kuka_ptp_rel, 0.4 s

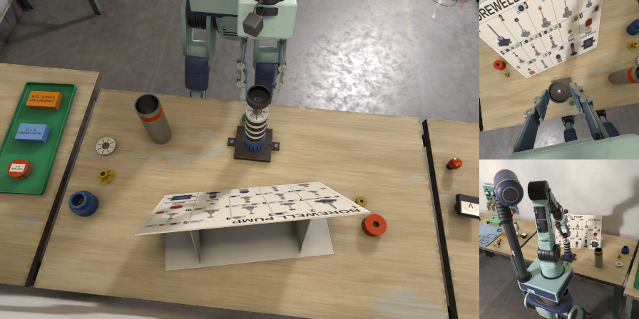R joints -9 -1 10 137 -13 25 27, 403 100 248, 34 1 -94, 4 -100 0, 50. Torso joints 367. Base. Camera 799 93 784, -40 -3 -92, -10 99 1

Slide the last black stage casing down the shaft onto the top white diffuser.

PTP_REL {A1 -0.43, A2 3.36, A3 0.05, A4 1.62, A5 -4.97, A6 -4.55, A7 5.34}
GRIP(47.4)
